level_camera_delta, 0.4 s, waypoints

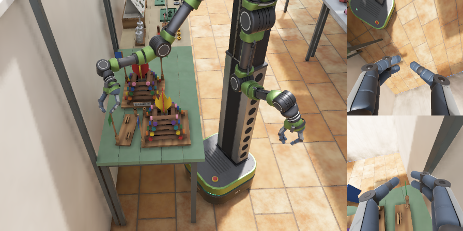R -386 1076 1134, -18 54 -82, -98 -4 18, 24, tips 0 -21 145, 12 20 146, -12 20 146. L 502 1119 930, 0 100 0, 86 0 -52, 20, tips 0 19 145, 12 -17 146, -12 -18 147. Base. Camera 2203, -3 71 71, 100 4 0

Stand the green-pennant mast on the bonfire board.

R499516500500501499499t500500500i500500500m500500500 L500500500500500500501t500500500i500500500m500500500 B500500500
